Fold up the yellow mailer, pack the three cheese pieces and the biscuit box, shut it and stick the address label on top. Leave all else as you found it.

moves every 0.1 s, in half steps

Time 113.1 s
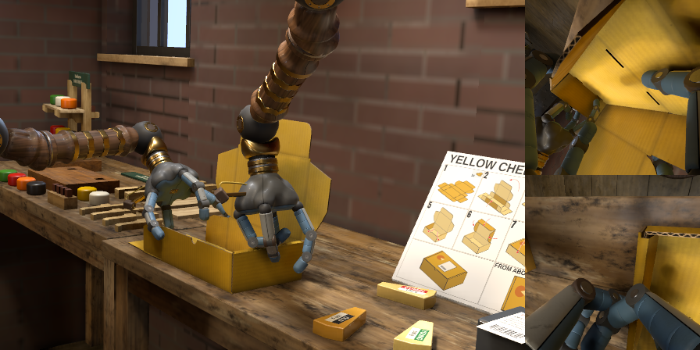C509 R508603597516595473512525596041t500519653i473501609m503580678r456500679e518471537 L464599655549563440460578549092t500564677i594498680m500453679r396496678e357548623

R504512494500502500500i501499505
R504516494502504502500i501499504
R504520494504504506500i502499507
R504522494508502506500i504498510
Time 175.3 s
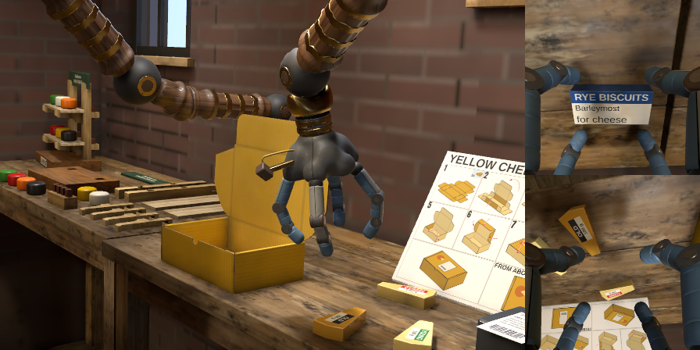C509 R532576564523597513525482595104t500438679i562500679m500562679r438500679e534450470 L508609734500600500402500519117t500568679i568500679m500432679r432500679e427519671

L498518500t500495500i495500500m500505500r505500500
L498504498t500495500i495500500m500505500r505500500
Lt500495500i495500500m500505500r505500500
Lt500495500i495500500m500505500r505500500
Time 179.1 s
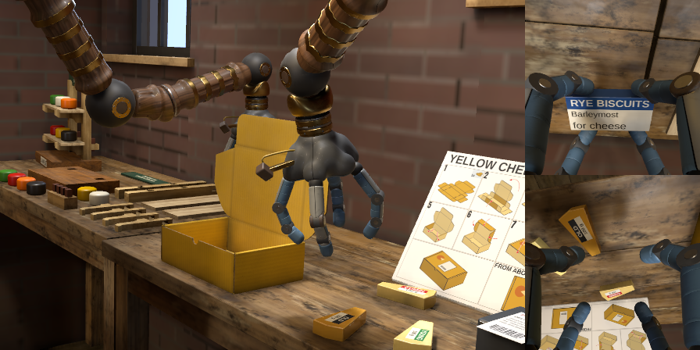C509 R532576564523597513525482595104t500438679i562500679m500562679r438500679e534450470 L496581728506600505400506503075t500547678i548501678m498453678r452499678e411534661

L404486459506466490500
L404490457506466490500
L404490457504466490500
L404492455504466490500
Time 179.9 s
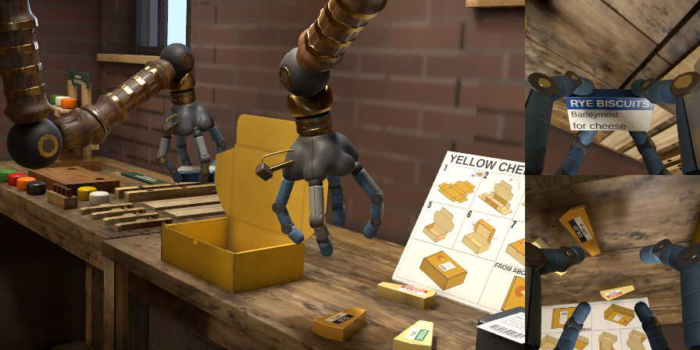C509 R532576564523597513525482595104t500438679i562500679m500562679r438500679e534450471 L457576707517597518414524454075t500547678i548501678m499453678r452499678e381552625

L459502407492466490500
L474504399492466490500
L484504397490466492500
L492504396488466492500
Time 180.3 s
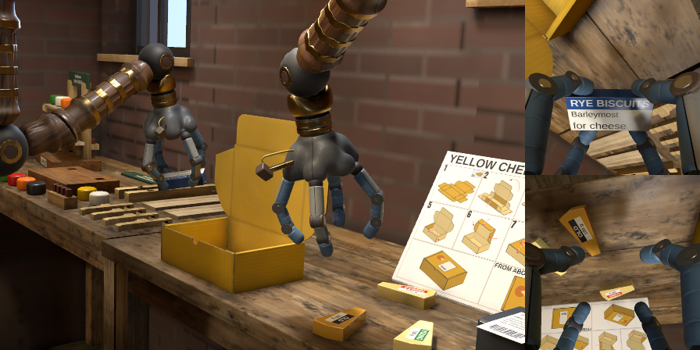C509 R532576564523597513525482595104t500438679i562500679m500562679r438500679e534450471 L451576686519597518431526432075t500547678i548501678m499453678r452500678e369553608

L500504398488466492500e468494441
L510506402488466492500
L521508405486468493500
L531508407484468495500m506508498
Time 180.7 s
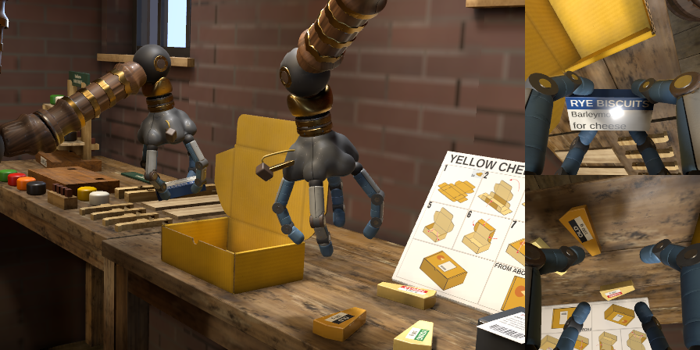C509 R532576564523597513525482595104t500438679i562500679m500562679r438500679e534450471 L454578664521597514453523415075t500547678i548501678m499453678r452500678e362551597

L537508411484468497500
L543510414484468495500
L545510416484468495500
L541508420486470497500
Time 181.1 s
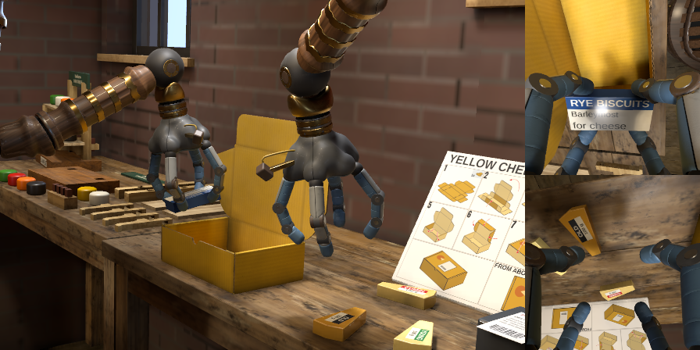C509 R532577564523597513525482595104t500438679i562500679m500562679r438500679e534450471 L463580644521597508476513404075t500547678i548501678m499453678r452500678e362551595

L536506433488474496500
L526506451490482496500
L515502469492490496500
L503500486
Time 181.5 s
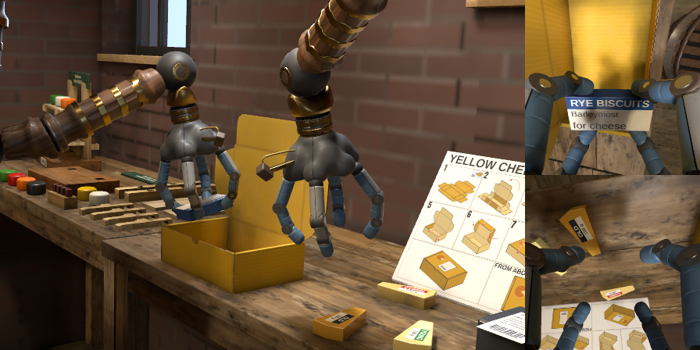C509 R532577564523597513525482595104t500438679i562500679m500562679r438500679e534450471 L470581633521598505491507401075t500547678i548501678m499453678r452500678e364551595

hold
Li491495497m507508497
L498498502
hold
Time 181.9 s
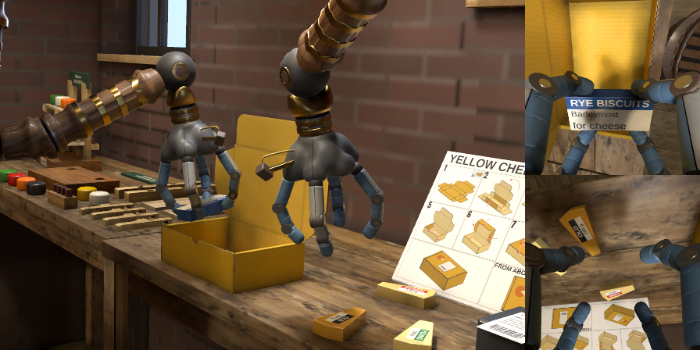C509 R532576564523597513525482595104t500438679i562500679m500562679r438500679e534450471 L470581632522597504491506401075t500547678i548501678m499453678r452499678e364551595

hold
L498500504
hold
hold
hold
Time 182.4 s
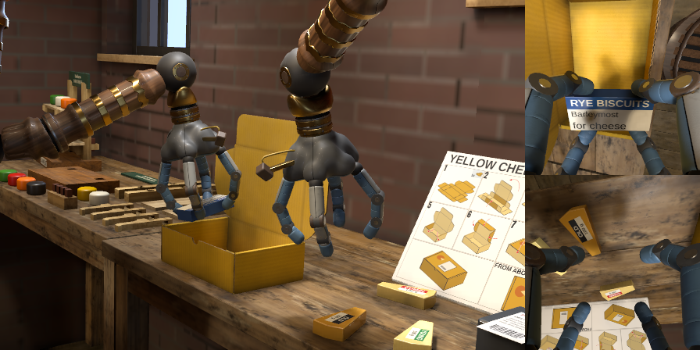C509 R532576564523597513525482595104t500438679i562500679m500562679r438500679e534450471 L470581632522597504491506401075t500547678i548501678m499453678r452499678e364551595

L504506506498500506500
L512516512498500512500
L523530519497500520500
L529544525495502526500
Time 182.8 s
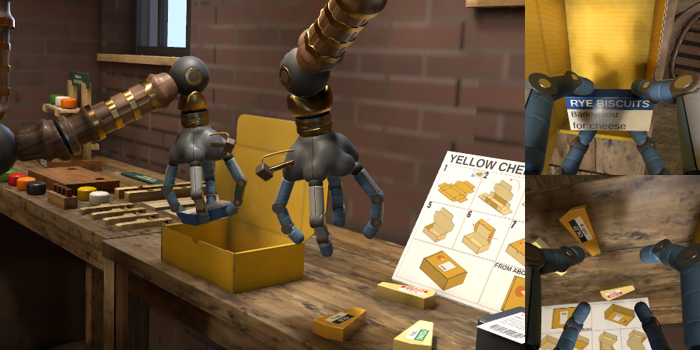C509 R532576564523597513525482595104t500438679i562500679m500562679r438500679e534450471 L472584634516599503491505401075t500547678i548501678m499453678r452499678e371552603

L525566525495500522500
L517584517497500516500
L506580508
L500562502
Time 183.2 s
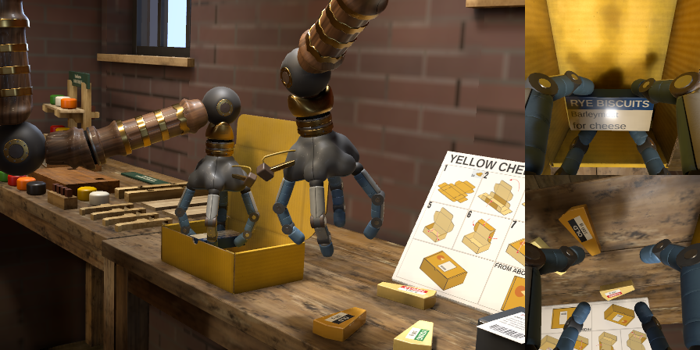C509 R532577564523597513525482595104t500438679i562500679m500562679r438500679e534450471 L477602639499600500490500400075t500547678i548501678m499453678r452499678e378552613

L496546498
L496530498
L498516500
hold
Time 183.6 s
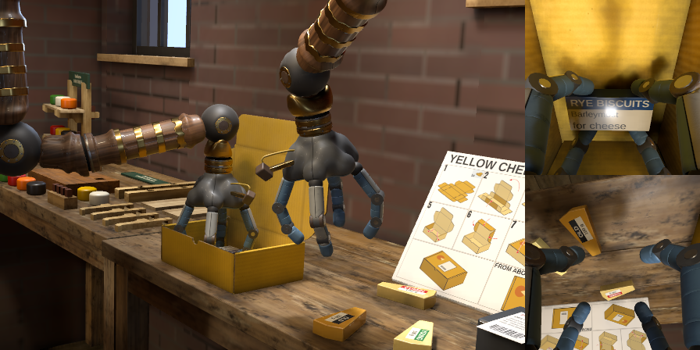C509 R532576564523597513525482595104t500438679i562500679m500562679r438500679e534450471 L477609638500600500490500400075t500547678i548501678m499453678r452499678e377552611

hold
hold
hold
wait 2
L496498500
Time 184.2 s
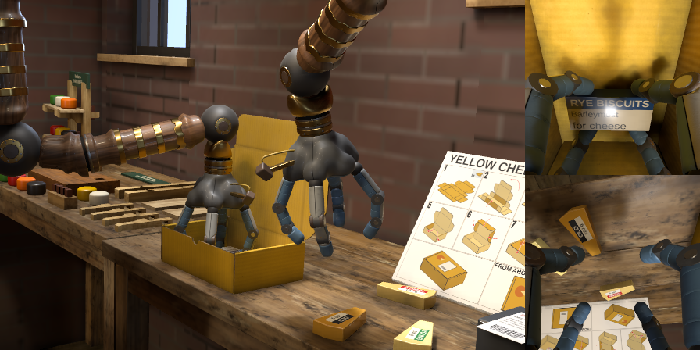C509 R532576564523597513525482595104t500438679i562500679m500562679r438500679e534450471 L477610638500600501490501400075t500547678i548501678m499453678r452499678e377552611

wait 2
L498498500
hold
R500500496498496500500t500494500i506500500m500506500r494500500 Lt500497499i495497498m504504499r505504498
R502504490496490500500t500489500i512500500m500512500r489500500 Lt500499500i499500500m500501500r501500500
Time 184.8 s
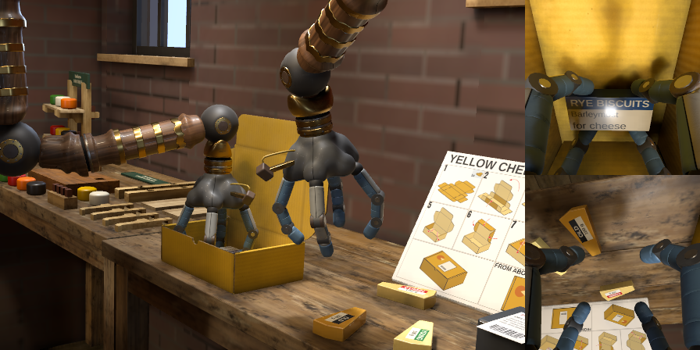C509 R532577563522597512524482595106t500437679i562500679m500562679r437500679e534449471 L477609638500600501490501400075t500548678i548501678m499453678r452499678e377552611

R505508480494482500500t500484500i516500500m500516500r484500500 Lt500501500i501500500m500499500r499500500
R509512470492474498500e500482496 Lt500502500i502499500m500498500r498500500
R511516462490470498500e495492484 L498496500t500502500i502499500m501498500r498501500
R513518460488468500500e493500480 L496492500t500503500i503499500m501497500r497501500
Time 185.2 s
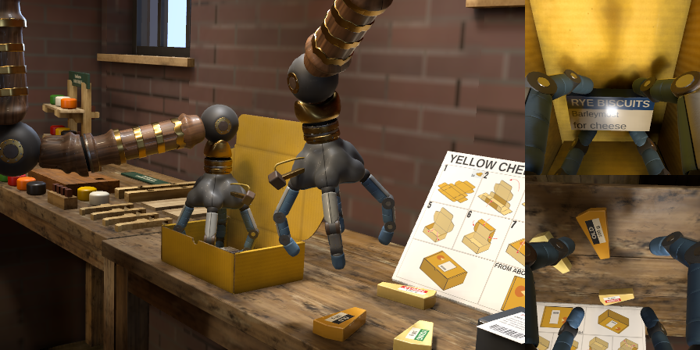C509 R534580557521597511506488599136t500422679i577500679m500577679r422500679e534446469 L477609638500600500490501400080t500550678i550502678m498451678r449498678e377552611

R511516464488470500500e491510478 L496482498500500498500t500509500i509499500m502491500r492502500
R507512472492476500500e489516474 L494468498502500496500t500509500i509498500m502490500r491502500
R503506482494484500500e491516482 L490446496506500492500t500506500i506499500m501493500r494501500
L486422493508500488500r498500500
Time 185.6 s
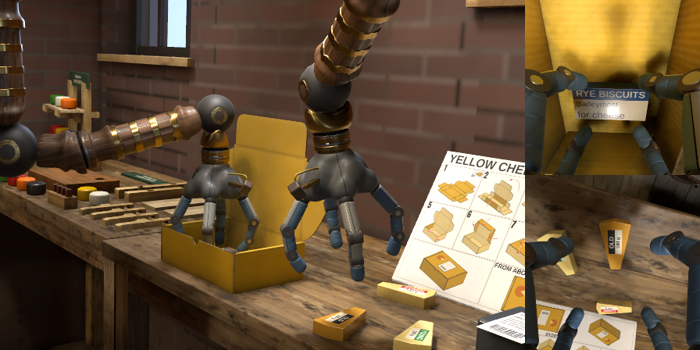C509 R536583550518598508488495599137t500421679i578500679m500578679r422500679e532449464 L476602637504600502490503401098t500559679i558500678m500442678r441500678e375553608

R496498500 L476410487505502484500
L461412479503508478500e454494440
L455428484501516478500e450492434
L460450495503526486500
